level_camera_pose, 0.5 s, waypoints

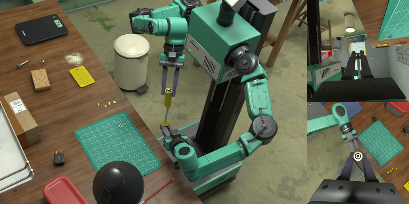R 139 985 910, -1 90 -44, -97 9 21, 26. L 145 1164 891, -26 42 87, -96 0 -28, 14. Camera 1236, 6 75 66, 100 -9 0
R535746478499590456403509521026 L536791473474542587404500472014

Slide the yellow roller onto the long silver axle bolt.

R534748475501590457403512521016 L536791473474542587404500472000
